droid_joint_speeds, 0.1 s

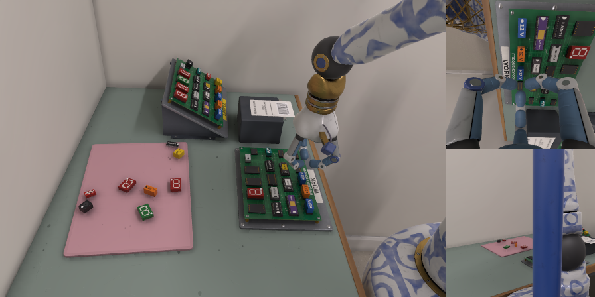R joints 9 10 -34 125 7 47 -21, 319 -226 75, 0 0 -100, 89 -46 0, 15, tips 0 -15 132, 14 8 133, -13 8 133. Torso joints 483. Base. Camera 526 374 594, -3 -78 -63, -100 -1 6

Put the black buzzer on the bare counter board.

[0.03, 0.03, 0.00, -0.02, 0.03, 0.01, -0.06, 0.90, 0.000, 0.000, 0.000, 0.000, 0.000, 0.000, 0.000, 0.000, 0.000, 0.000, 0.000, -0.035, 0.01]
